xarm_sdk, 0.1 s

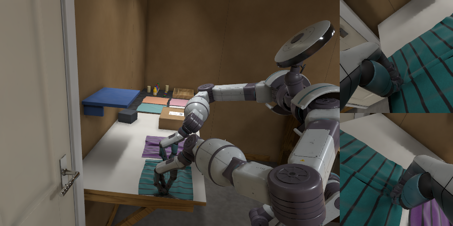R 664 -25 861, 0 1 -100, 100 3 0, 0, tips 20 51 153, 29 61 154, 6 58 153. L 657 210 861, 0 1 -100, -100 -4 0, 0, tips 20 -51 153, 31 -60 154, 7 -59 153. Base. Camera 620 1102 1509, 4 -95 -32, -100 -7 7
right.set_servo_cartesian([664.3, -25.0, 860.5, -180.0, -0.4, 91.6])
right.set_gripper_position(0)
right.move_thumb(19.9, 51.1, 153.3)
right.move_index(29.3, 61.4, 154.4)
right.move_middle(6.5, 57.9, 153.1)
left.set_servo_cartesian([657.4, 209.8, 860.9, 179.9, 0.4, -88.0])
left.set_gripper_position(0)
left.move_thumb(19.7, -50.9, 152.9)
left.move_index(31.0, -59.9, 154.1)
left.move_middle(6.7, -58.8, 152.7)
base.move(0.0, 0.0, 0.0)

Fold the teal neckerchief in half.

right.set_servo_cartesian([664.3, -25.1, 868.5, -180.1, -0.3, 91.6])
right.move_thumb(24.6, 81.2, 140.5)
right.move_index(28.5, 41.1, 145.7)
right.move_middle(6.5, 51.5, 149.6)
left.set_servo_cartesian([657.4, 208.8, 868.9, 179.9, 0.4, -88.0])
left.move_thumb(24.8, -79.8, 140.1)
left.move_index(28.4, -40.9, 145.1)
left.move_middle(6.7, -52.6, 149.4)
base.move(0.0, -0.1, 0.0)
